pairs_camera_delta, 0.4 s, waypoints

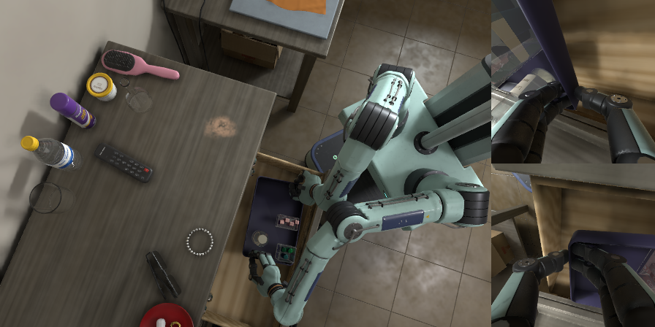R 204 86 1465, -27 -8 96, -27 96 0, 0, tips 0 -14 176, 15 6 176, -15 6 176. L 33 367 1414, -38 -39 84, -39 89 24, 0, tips 0 13 175, 15 -8 177, -15 -9 177. Camera 1637, 0 -19 -98

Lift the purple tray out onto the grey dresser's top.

R: position x=+28 y=-41 z=-148 rotation rx=+0.4 ry=-0.3 rz=-1.1 thumb thumb_x=+0 thumb_y=+29 thumb_z=-17 index index_x=+0 index_y=-13 index_z=-5 middle middle_x=+0 middle_y=-19 middle_z=-10 | L: position x=+34 y=-38 z=-150 rotation rx=+0.1 ry=+0.8 rz=-1.2 thumb thumb_x=+0 thumb_y=-25 thumb_z=-13 index index_x=+0 index_y=+21 index_z=-11 middle middle_x=+0 middle_y=+22 middle_z=-11
